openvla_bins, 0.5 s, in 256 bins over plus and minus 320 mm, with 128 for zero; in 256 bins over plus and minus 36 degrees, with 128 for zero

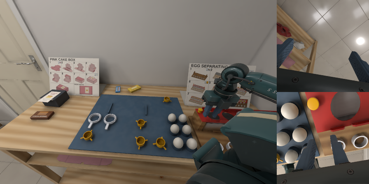R 335 104 475, 0 81 58, 100 5 -7, 30. L -553 296 108, 0 82 58, -86 29 -41, 110. Base. Head -31 35. Camera 511, 0 -81 -58

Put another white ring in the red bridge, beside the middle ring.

71 124 136 126 129 127 69 128 128 128 128 128 128 255 128 128 128 128 128
